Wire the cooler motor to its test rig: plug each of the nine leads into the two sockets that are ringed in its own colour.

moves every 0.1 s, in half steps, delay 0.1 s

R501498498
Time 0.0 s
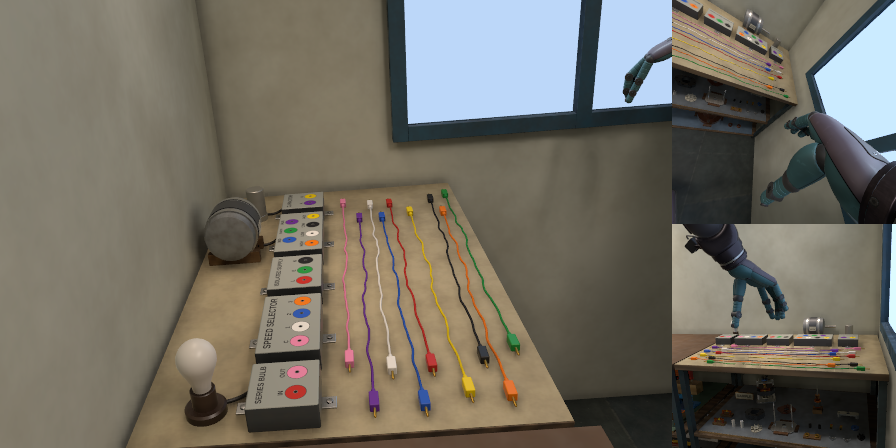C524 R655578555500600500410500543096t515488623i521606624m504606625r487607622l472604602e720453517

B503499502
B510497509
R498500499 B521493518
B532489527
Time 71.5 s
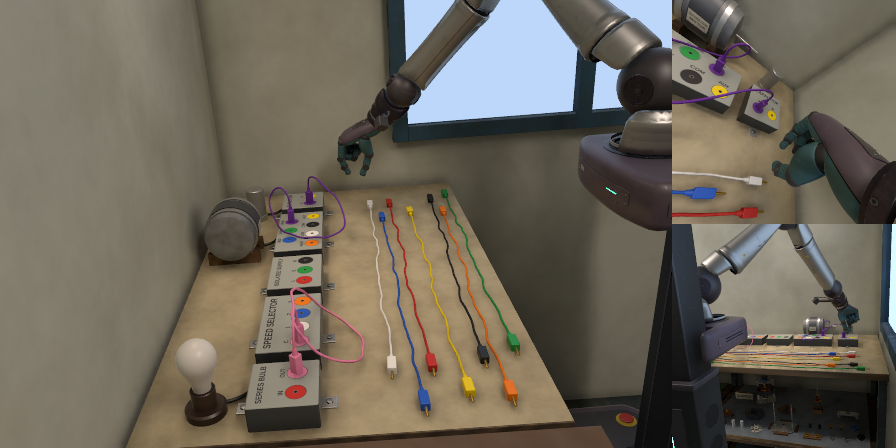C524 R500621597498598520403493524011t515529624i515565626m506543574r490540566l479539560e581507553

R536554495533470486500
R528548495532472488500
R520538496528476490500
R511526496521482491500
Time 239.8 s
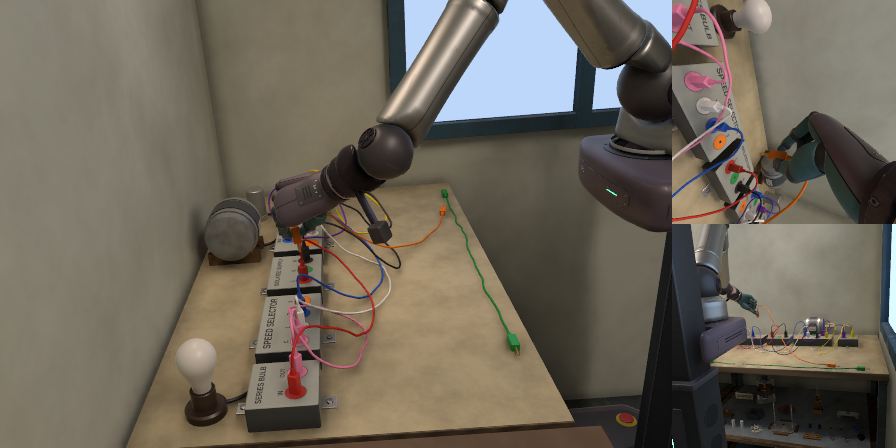C524 R474602472479570569404500471003t515533625i516557626m507545562r490543556l478542551e563500480

hold
hold
hold
hold
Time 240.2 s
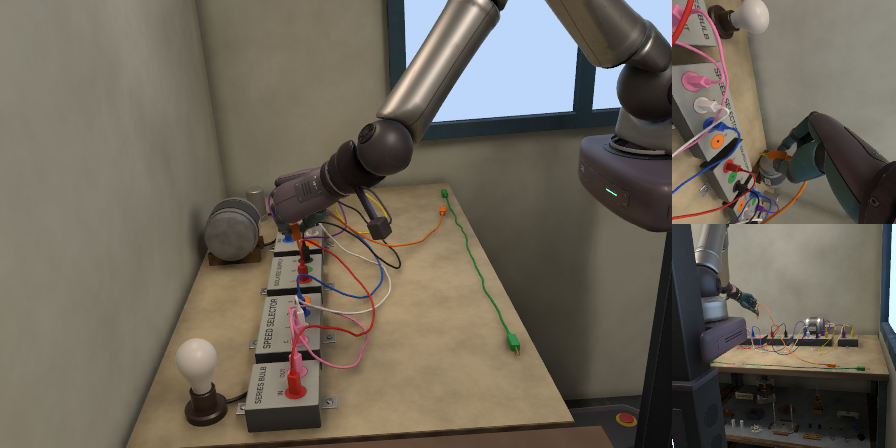C524 R474601472479570569404500471003t515533625i516557626m507545562r490543556l478542551e563499480

hold
R502496504
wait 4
R493508505
R485522505500500503500
R479540506500500506500
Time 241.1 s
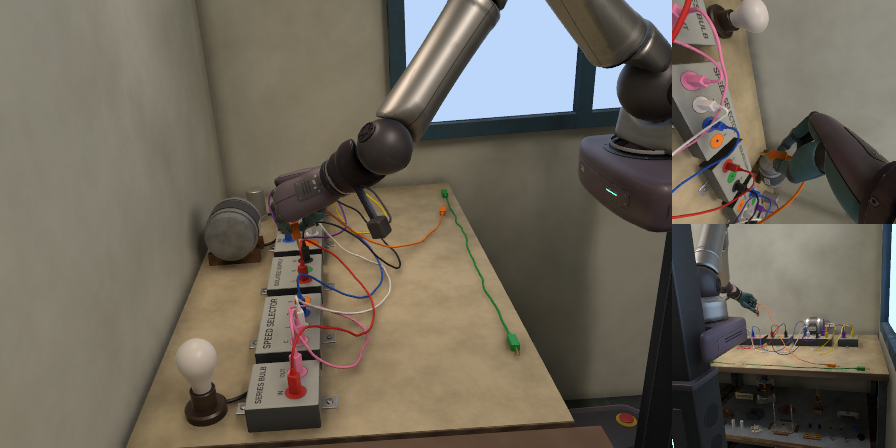C524 R473601472479570569404500471003t515533625i516557626m507545562r490543556l478542551e563499480

R480556504501500508500
R485566503501500511500
R490570502502500513500
R496572502502500513500
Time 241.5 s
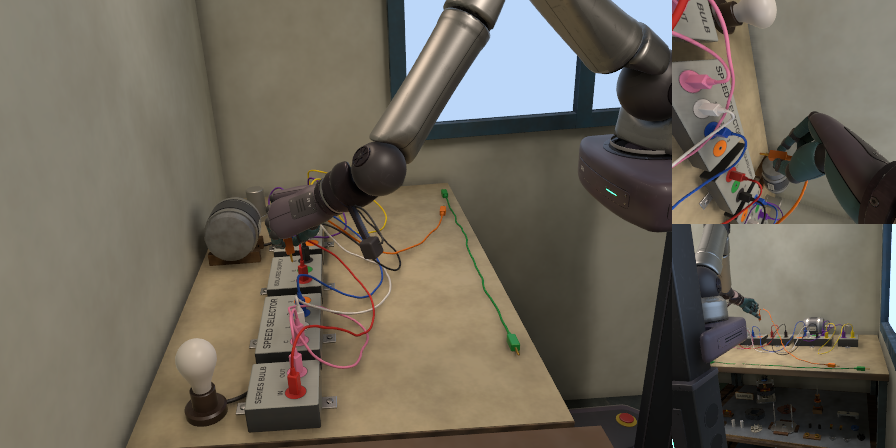C524 R470609473477568569404497471003t515533625i516557626m507545562r490543556l478542551e558505477

R500570503502500510500
R503558503
R506544502499500504500
R513528501
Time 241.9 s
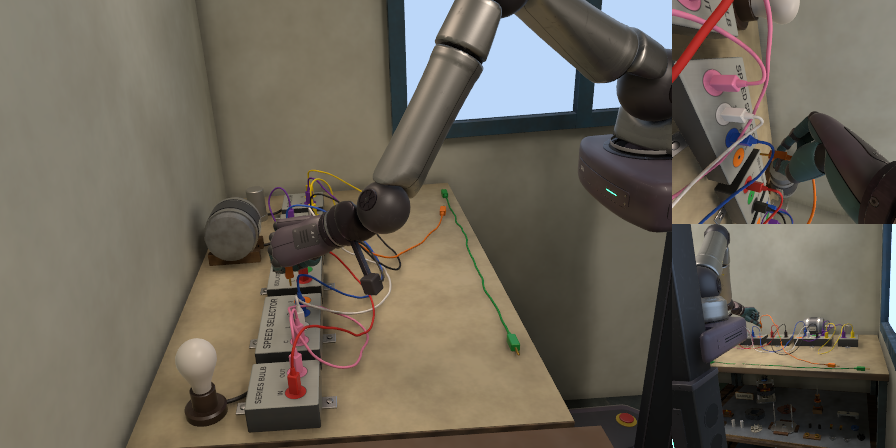C524 R469620473473566570405492471003t515533625i516557626m507545562r490543556l478542551e554514473

R518518500
R524512500
R524508500
R520504499
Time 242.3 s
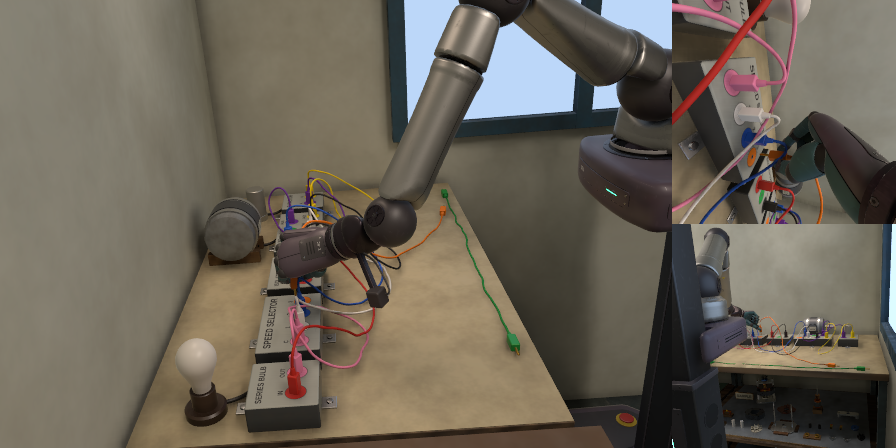C524 R471624473472566570405490471002t514533625i516557626m507545562r490543556l478542551e553516472

R511502499
R507504501
R504506501
R503508503
